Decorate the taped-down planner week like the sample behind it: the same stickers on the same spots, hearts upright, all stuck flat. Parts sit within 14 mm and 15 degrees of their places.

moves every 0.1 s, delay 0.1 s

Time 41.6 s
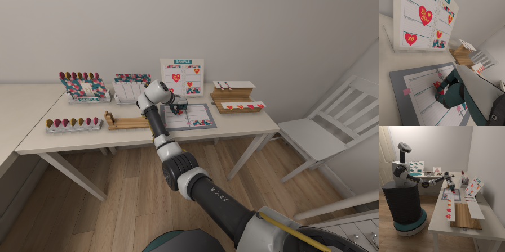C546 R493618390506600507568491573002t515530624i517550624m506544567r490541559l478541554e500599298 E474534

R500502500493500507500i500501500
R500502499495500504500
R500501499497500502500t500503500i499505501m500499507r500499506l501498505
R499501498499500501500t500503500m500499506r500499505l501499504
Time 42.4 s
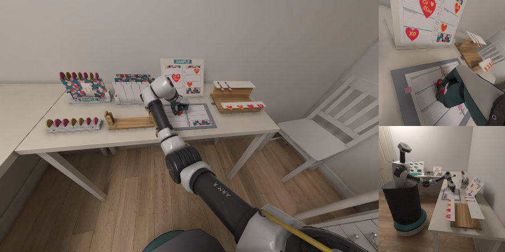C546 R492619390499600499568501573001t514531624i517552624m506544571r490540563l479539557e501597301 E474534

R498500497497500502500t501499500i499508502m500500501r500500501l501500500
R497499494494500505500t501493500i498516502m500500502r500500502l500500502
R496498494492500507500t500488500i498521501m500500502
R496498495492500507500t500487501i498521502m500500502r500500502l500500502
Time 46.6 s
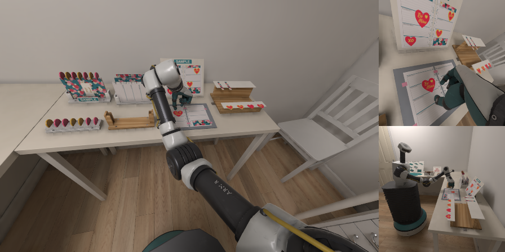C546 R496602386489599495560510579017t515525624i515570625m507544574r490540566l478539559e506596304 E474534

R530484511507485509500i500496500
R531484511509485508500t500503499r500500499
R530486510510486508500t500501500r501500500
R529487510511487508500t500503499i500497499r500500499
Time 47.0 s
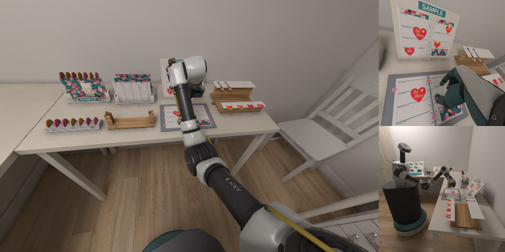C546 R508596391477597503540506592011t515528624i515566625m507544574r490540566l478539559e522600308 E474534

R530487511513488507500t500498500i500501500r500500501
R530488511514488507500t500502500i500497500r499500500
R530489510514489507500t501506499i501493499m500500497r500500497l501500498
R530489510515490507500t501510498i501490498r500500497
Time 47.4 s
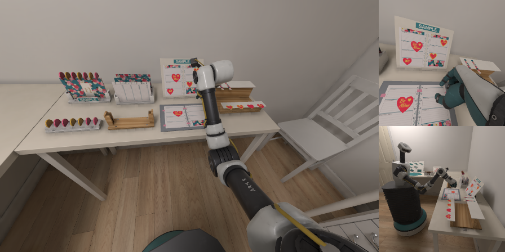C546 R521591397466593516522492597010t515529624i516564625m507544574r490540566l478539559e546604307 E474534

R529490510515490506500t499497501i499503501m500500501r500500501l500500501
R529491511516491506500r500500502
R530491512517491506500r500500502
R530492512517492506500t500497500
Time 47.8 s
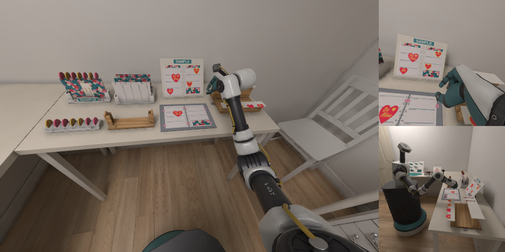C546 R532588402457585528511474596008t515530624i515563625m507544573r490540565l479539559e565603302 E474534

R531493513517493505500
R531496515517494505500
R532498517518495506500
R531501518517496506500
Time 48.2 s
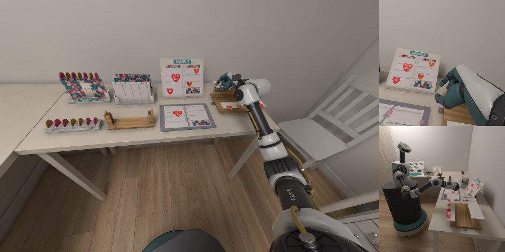C546 R546585409446571544503449586012t515528624i515565626m507544574r490540566l478539560e587596294 E474534

R528504518516498505500
R520508517513501504500
R513512515509502503500
R506512512505501502500
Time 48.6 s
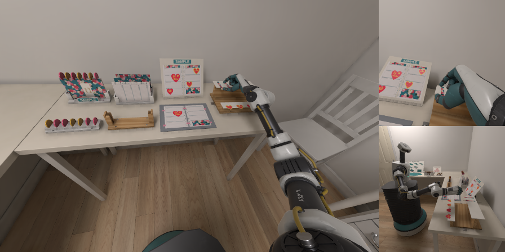C546 R557588418441557557505432574012t515528624i515565626m507544574r490540566l478539560e587595295 E474534

R502510508503500500500
R499506503
hold
R499498498
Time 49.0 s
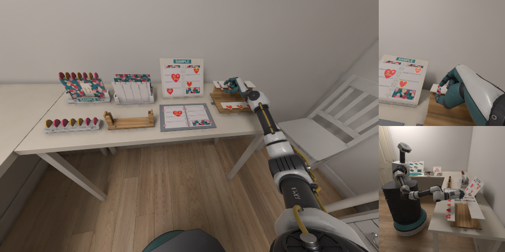C546 R558593421440554559506430571012t515528624i515565626m507544574r490540566l478539560e585595296 E474534

hold
hold
R498505507t500504501i500494500
R496511514
R495508511t500505500i501493500
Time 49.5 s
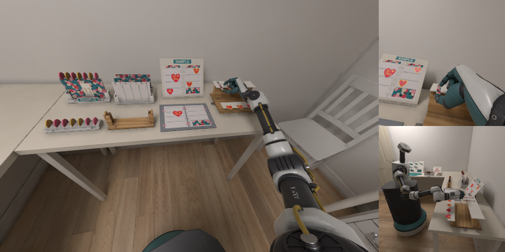C546 R558594423440554559506430571011t515528624i515564626m507544574r490540566l478539560e583595298 E474534

Rt500501500i501493500
R500497497500500500500i501493500
Rt500499500i501493499
R499498498t501507499i501494498m500500499r500500499l501500499
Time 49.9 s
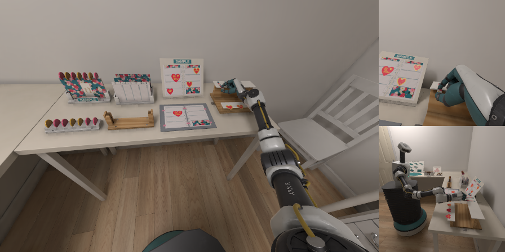C546 R557597426440554559506430571003t515531625i516554626m507544574r490540566l478539560e580595301 E474534

Rt500507499i500498499m499500500r500501500l501500500
Ri500501500
Rt500503499i501497499
R499495499t500504499i501493498m500500498r500500497l500500498
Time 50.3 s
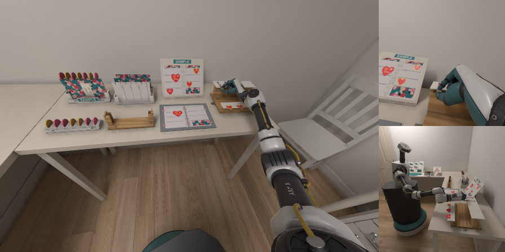C546 R557596426440554559506430571000t515535625i516552625m506544574r490541566l479539560e579595301 E474534

R499491499m501500497
R499486499t500504499i501494498m501500497r500500497l500500497
R499481499m500500497r500500497
R499471499i501497499m500500497l500500498
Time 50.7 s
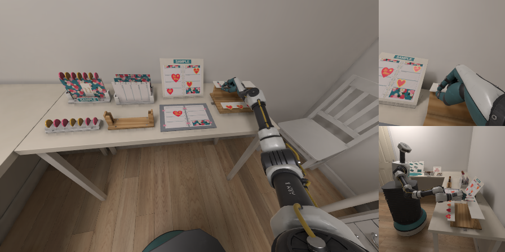C546 R557593426440554559506430571000t515536624i517549625m507544571r490541563l479539557e579594301 E474534

R499462499r500501498l500501498
R499458499
R499459498i500498499
R499474498
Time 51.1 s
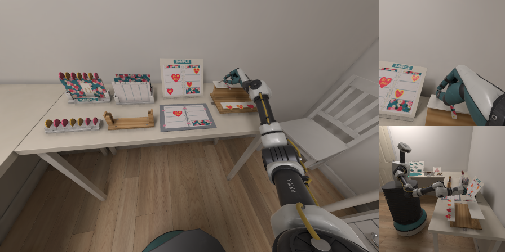C546 R557578427440554559506430571000t515536624i518549625m506544568r490541560l479540555e579590304 E474534

hold
hold
hold
hold
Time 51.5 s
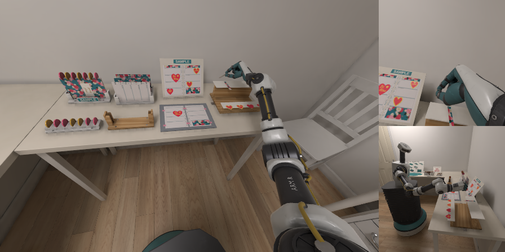C546 R557574427440554559506430571000t515536624i517549624m506544568r490541560l479540555e579589305 E474534

hold
R499497497
hold
hold
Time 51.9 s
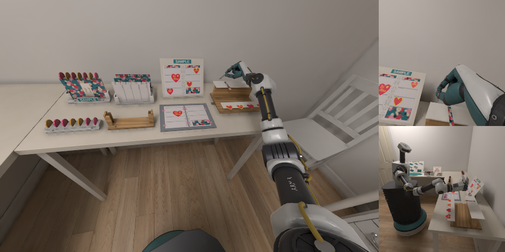C546 R557574426440554559506430571000t515536624i517549624m506544568r490541560l479540555e579589304 E474534

hold
R493493495494501500500
R487490491487502500500
R483491489483503500500
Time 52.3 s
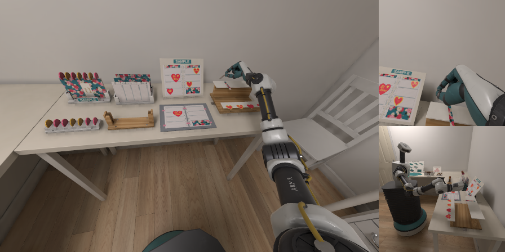C546 R555573425440558556507434575000t515536624i517549624m506544568r490541560l479540555e577589305 E474534

R483496489482505499500
R483499490482506499500
R484500490483508499500
R484500490484509499500
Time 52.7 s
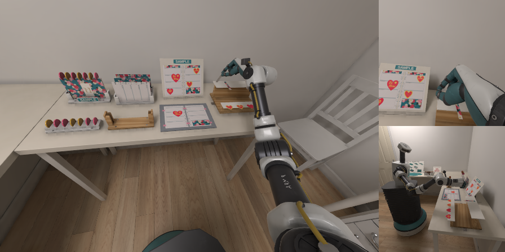C546 R548573421444571543513456589000t515536624i517549624m506544568r490541560l479540555e570590309 E474534

R484500489484510499500
R483501489484511499500
R483502489485512499500
R483502490487513498500
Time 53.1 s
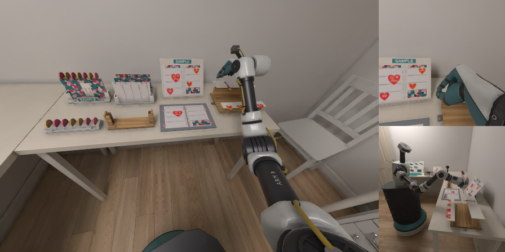C546 R542575417451581533527478594000t515536624i517549624m506544568r490541560l479540555e558590313 E474534

R484502490488514498500i500497499
R484503489489515497500t500503499i500496499m500500499
R484503489490516497500r500500499l500500499
R483504489491516497500m500500499
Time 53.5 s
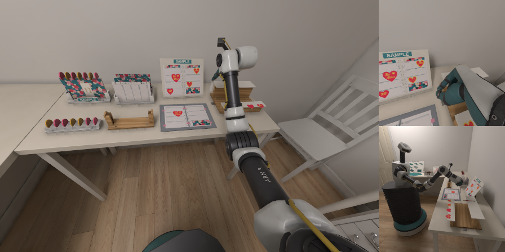C546 R536577413460587529547493588000t515536624i517549625m506544568r490541560l479540555e543589316 E474534

R483504489493517496500t501504499m500500499
R484504489495517496500t501505499
R484504489496518496500t501506499i501496499
R484503489497518495500t501505499
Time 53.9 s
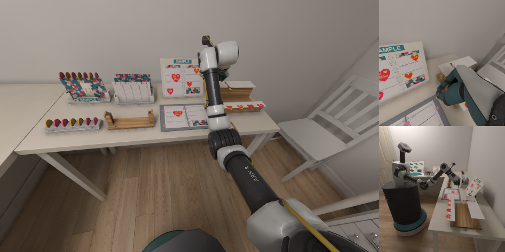C546 R529579409471591529567498574000t515536624i517548625m506544567r490541559l478540554e529589315 E474534

R484504489498518495500t501506499i501495498
R484504489500519495500t500506499
R485504490502519495500t500506499i500498499m500500501
R485504489504518495500r500500501l501500501
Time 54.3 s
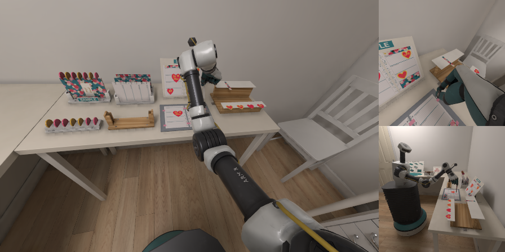C546 R523582405486593533585494553000t515536625i518547624m506544567r490541559l478540554e517588313 E474534

R485504489505517494500
R485505489506517494500
R485505490507517495500
R485505490509516495500
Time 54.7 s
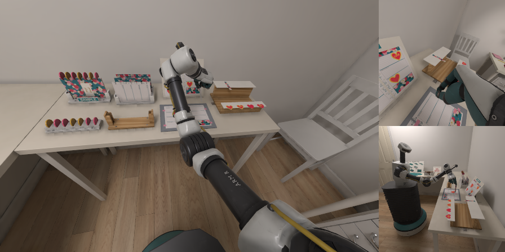C546 R518585401503591542595484528000t515536625i517547624m506544568r490541560l479540555e508590309 E474534

R486504490510515495500
R486505490510515495500
R487505490510513495500
R492502493507508497500
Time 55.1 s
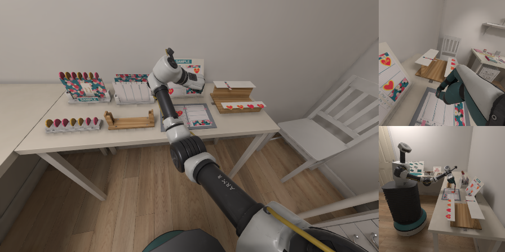C546 R512587398521583552597474503000t515536625i517547624m506544568r490541560l479540555e502591305 E474534

hold
R500498499
hold
hold
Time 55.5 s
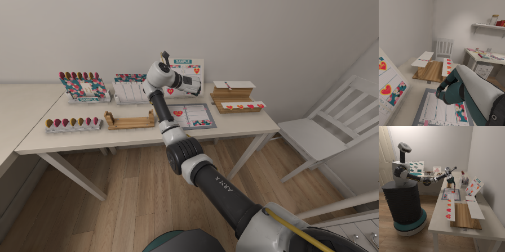C546 R511588397525580554596472498000t515536625i517547624m506544568r490541560l479540555e501591304 E474534

B506505500
B516512500
R496499500500500499500 B525519500
B530522501
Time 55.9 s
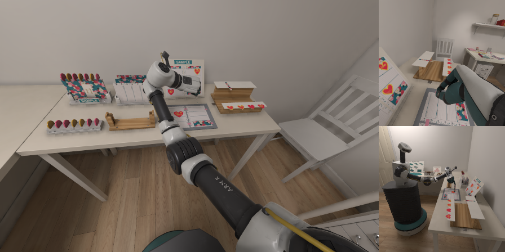C546 R511587398524580554596473498000t515536625i517547624m506544568r490541560l479540555e499591306 E474534

B528521501
B520515500
B509507500
hold
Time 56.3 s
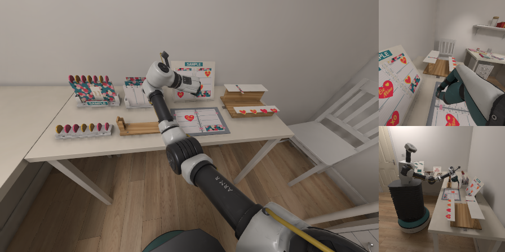C546 R512588397525580554596471498000t515536625i517547624m506544568r490541560l479540555e503591303 E474534

hold
hold
hold
hold
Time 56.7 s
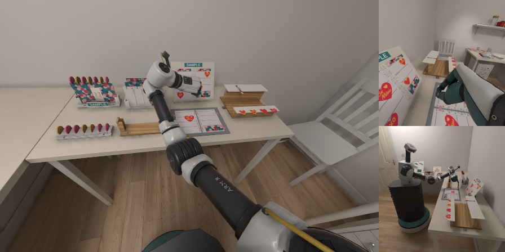C546 R511587397525580554596472498000t515536625i517547624m506544568r490541560l479540555e501591305 E474534

hold
hold
hold
hold
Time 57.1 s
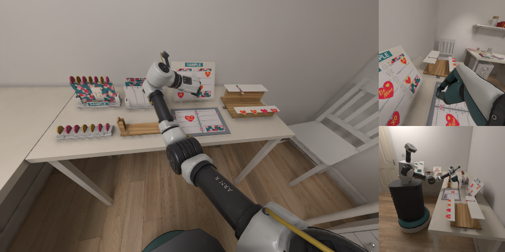C546 R511588397525580554596472498000t515536625i517547624m506544568r490541560l479540555e501591304 E474534

hold
R500489498
R500483498
R501492498
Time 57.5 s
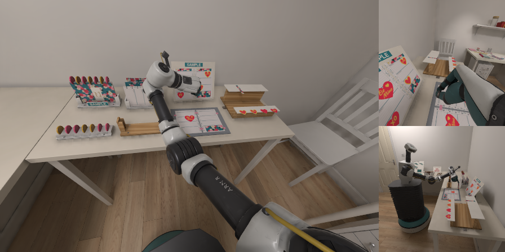C546 R511585397525580554596472498000t515536625i517547624m506544568r490541560l479540555e501589305 E474534

R501509499
R501519499
R500523499
R499523498
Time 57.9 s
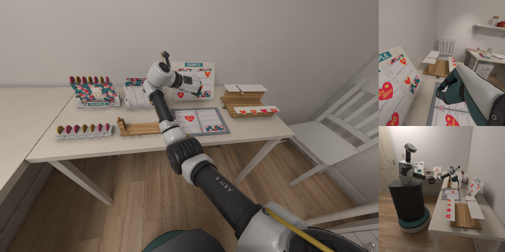C546 R512590397525580554596472498000t515536625i517547624m506544568r490541560l479540555e502593304 E474534

R497522498500500501500
R490519497499500503500
R484517496499500505500
R482515495499500508500
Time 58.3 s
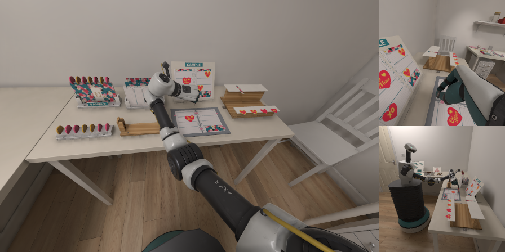C546 R509600397523582553597475498000t515536625i517547624m506544568r490541560l479540555e501595302 E474534

R483516495498500509500
R485517496498500509500
R487516497499500509500
R491515497499500508500
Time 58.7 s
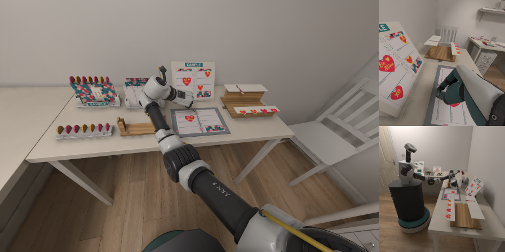C546 R502608395512585551599487498000t515536625i517547624m506544568r490541560l479540555e499596300 E474534

R493514497499500507500
R496513498499500506500
R497511498499500505500
R499506498499500503500
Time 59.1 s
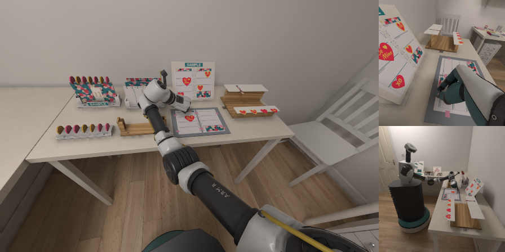C546 R499615395503586550600497498000t515536625i517547624m506544568r490541560l479540555e499597299 E474534

hold
hold
R499499499500495498500t500505498i500499500
R498499499500489497500t500502499i500500501
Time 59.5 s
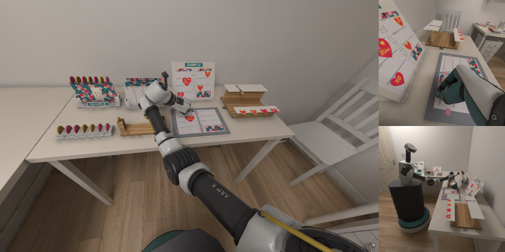C546 R499616395502587550600499499000t515535625i517547624m506544568r490541560l479540555e500598299 E474534

R497498499501487496500t500499500i500501500
R497498499501488497500t500496500i500502500
R497499499500493502500t500495500i499504501
R497502499499497508500t500485499i497519501m500500503r500500502l500500502
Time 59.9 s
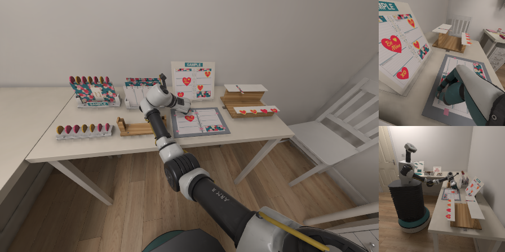C546 R497616395496587550599495516000t515533625i517549624m506544568r490541560l479540555e501603296 E474534

R498503498498500510500t500488500i498517501m500500505l500499503
R499503498498500509500t500490499m500500502l500498503
R498501498499500507500m500500502r499500502l500499503
R498501498499500505500m500500502
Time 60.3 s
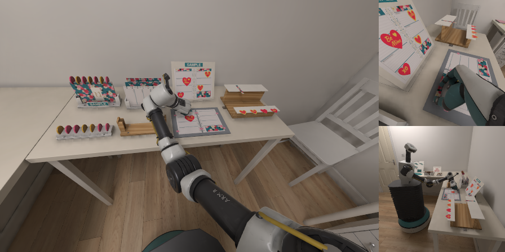C546 R496618395484586548598508517019t515521624i515565625m507544571r490541563l479539558e502604296 E474534

Rr500500502
R498500499500500501500t500503500i500499499r500499502
Rt500506500m500500499r500499500l500500499
Rt500506500m500500498r500500498l500500498
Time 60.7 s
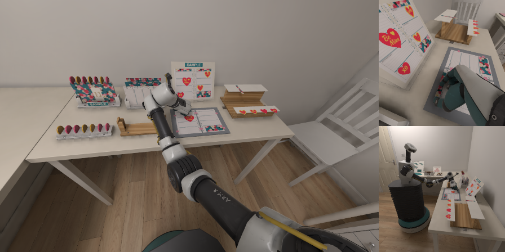C546 R496618395482586548598512516020t515520624i515566625m507544573r490541565l479539559e502604296 E474534

Rl501500498
R499498498t500497500i500505501r500500499
Rt499489501i499514502m500500502r500500502l500500501
Rt500485501i499519501l500500502
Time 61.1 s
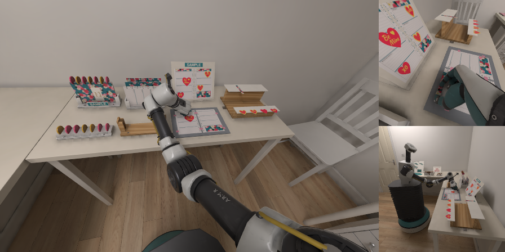C546 R495618395482586548598512516014t515525624i516565624m507544571r490541563l479539557e502604296 E474534

R498499499t500488500i499519500r500500502
R496500499i499516500m500500501
R493500498i499513500
R487500496i499512499r500500501
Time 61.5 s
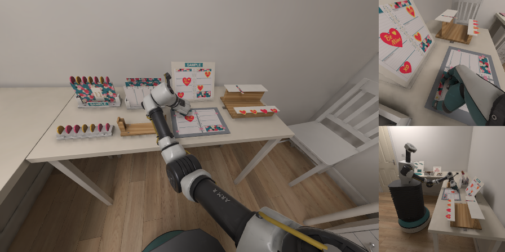C546 R494618395482586548598512517037t515510624i515581625m507544574r490541565l479539559e501603296 E474534

R480501495t500499500
R476501495
R478500495i498497500
R495500498i498493501
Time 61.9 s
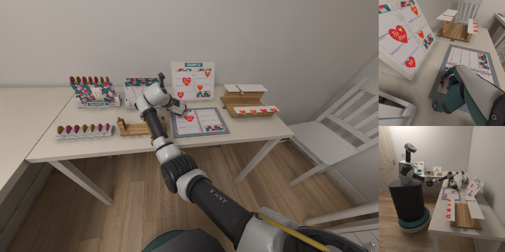C546 R486618393482586548598511516045t515509624i516595624m507544574r490541566l479539559e496600295 E474534

R516500502i499492501
R529501504i499492501
R532501505i499497500
R531501505
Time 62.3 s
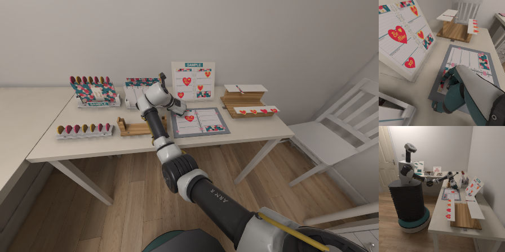C546 R491618394482586548598511517040t515509624i515583625m507544574r490541566l479539559e500602296 E474534

R529499504i499503500
R518494502i499505501
R508488500i499506501
R501476499i500504500
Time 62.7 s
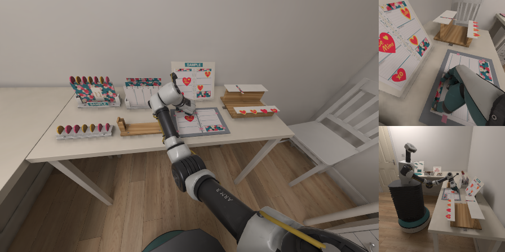C546 R502617396481586547598512517040t515509624i514584626m507544574r490541566l479539559e506605298 E474534

R500470499i501500500
R500478498
hold
R500498499
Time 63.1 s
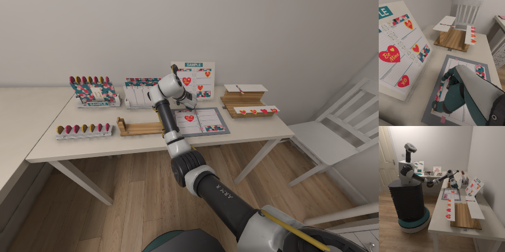C546 R502608396481586548598512517040t515509624i515585626m507544574r490541566l479539559e505602300 E474534

hold
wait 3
R500499499
hold
hold
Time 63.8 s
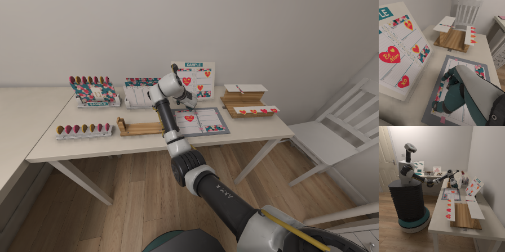C546 R502609396482586548598512516040t515509624i515585626m507544574r490541566l479539559e505601300 E474534

R500498499
hold
R503494500499497501500t500512500i500489500
R508486501496492501500
R513482502494487502500t500511500i500489500
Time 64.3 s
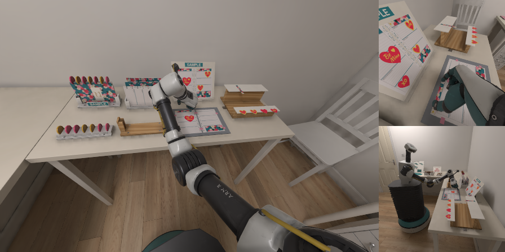C546 R504606396478587544597513521028t515517624i515576626m507544574r490541566l479539559e507601301 E474534

R516484502493484502500t500509500i500494500
R518487502493483502500t500508500i500494500
R518488503494483503500t500502500i500494500
R518489503495482503500t500503500
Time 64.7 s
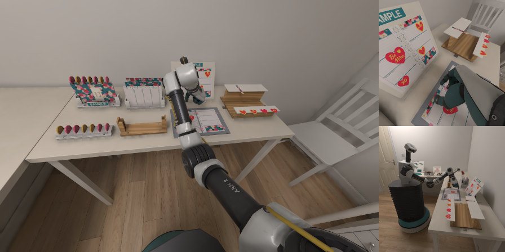C546 R511601397466590529588520542015t515526624i515569626m507544574r490541566l479539559e516599307 E474534

R519490503496482503500t500503499i500494498r500500499
R519491503497482504500t500502500i500499500r500499500
R520490503498482504500
R520491503499482504500
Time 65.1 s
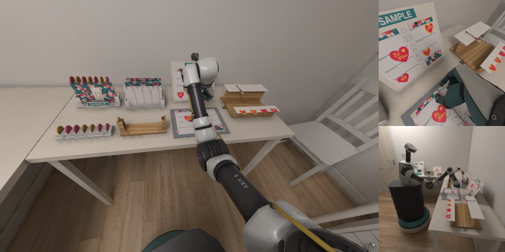C546 R518598398456589514573527563012t515528624i515566626m507544574r490540566l479539559e528597311 E474534

R521491503500482505500
R521492502501482505500r500501500
R522491502502483505500
R522491503503483506500
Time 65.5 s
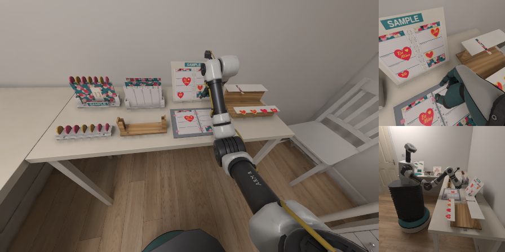C546 R527595399448585502552530580012t515528624i515566626m507544574r490540566l479539559e544595313 E474534

R523492503505483506500
R523493502507484506500
R523492502508485506500
R524491502510485506500
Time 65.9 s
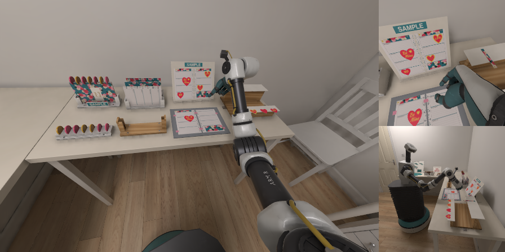C546 R537592401441581495528526592012t515528624i515566626m507544574r490540566l479539559e560592312 E474534

R525492502511486506500
R526492501512488506500
R525492501514489506500
R526492502515490506500
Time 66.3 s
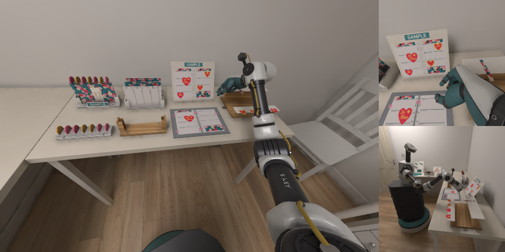C546 R548590402435576497508510599012t515528624i515566626m507544574r490540566l479539559e576588306 E474534

R526492502516492505500
R527493501517494504500
R527494501518495503500
R527493501518497503500
